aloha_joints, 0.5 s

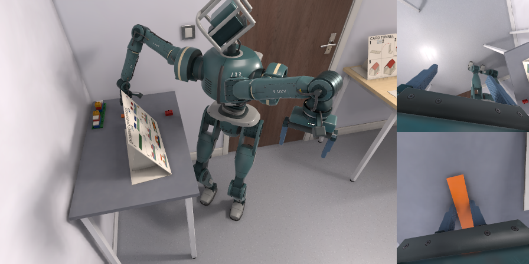R joints 27 114 -88 102 -70 31 26, 143 -603 14, 0 0 -100, 76 66 -1, 31. L joints 111 -20 72 85 71 115 107, 424 391 419, 0 0 -100, 0 -100 0, 110. Torso joints 406. Base. Camera 1013 365 947, -65 -36 -67, -46 89 -3
[1.935, -0.350, 1.259, 1.487, 1.232, 2.014, 1.872, 1.00, 0.473, 1.981, -1.538, 1.777, -1.218, 0.543, 0.462, 0.28, 0.406, 0.000, 0.000, 0.000]

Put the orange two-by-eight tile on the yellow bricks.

[1.937, -0.348, 1.259, 1.483, 1.232, 2.016, 1.874, 1.00, 0.640, 1.999, -1.466, 1.601, -1.143, 0.828, -0.133, 0.00, 0.405, 0.000, 0.000, 0.000]
